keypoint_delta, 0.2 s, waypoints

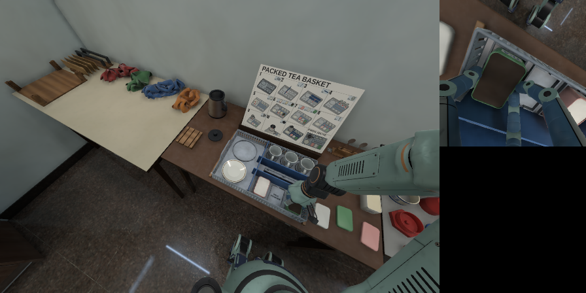R 302 652 142, -2 100 0, -88 -2 47, 37, tips 0 -58 148, 9 7 148, -8 7 147. Base. Head 28 58. Camera 698, 0 85 53, 100 0 0

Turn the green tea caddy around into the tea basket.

R500500500504500498496500502t500501500i503501500m497501500
